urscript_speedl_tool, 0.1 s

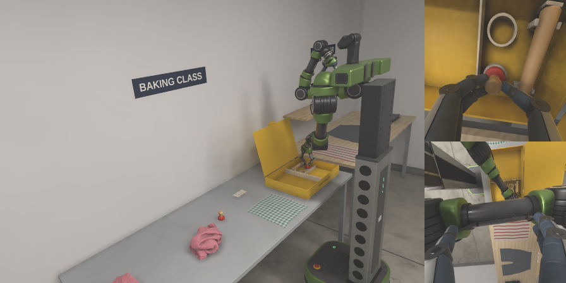R 772 306 1956, 0 100 0, -68 0 73, 126, tips 0 -75 146, 12 74 147, -12 74 147. L 669 975 2105, 4 100 -1, -73 4 69, 17, tips 0 16 145, 12 -19 146, -12 -17 146. Base. Camera 1040, -3 32 95, 99 10 0

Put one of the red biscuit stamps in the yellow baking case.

speedl(in_tool([0.000, 0.000, 0.000, 0.00, 0.00, 0.00]), a=5) # right
rq_move(0) # right
set_thumb([0.000, 0.000, 0.000]) # right
set_index([0.000, 0.000, 0.000]) # right
set_middle([0.000, 0.000, 0.000]) # right
speedl(in_tool([0.001, 0.005, 0.023, 0.00, 0.00, 0.00]), a=5) # left
rq_move(250) # left
set_thumb([0.000, 0.000, 0.000]) # left
set_index([0.000, 0.000, 0.000]) # left
set_middle([0.000, 0.000, 0.000]) # left
set_base([0.000, 0.000, 0.00])
